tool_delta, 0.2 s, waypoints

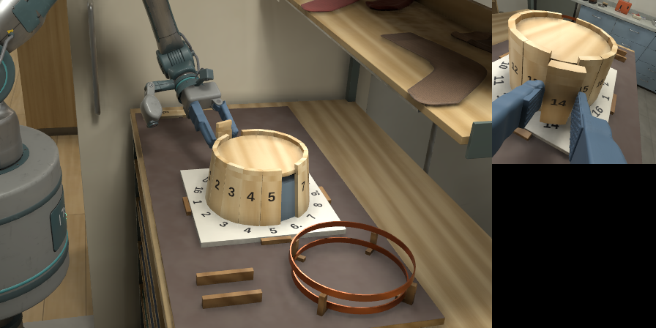R -44 593 1250, 41 46 -78, -89 1 -46, 37. Base. Camera 701, 2 46 89, 100 -5 0

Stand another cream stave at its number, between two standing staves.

R501500502500500500490 B500500500
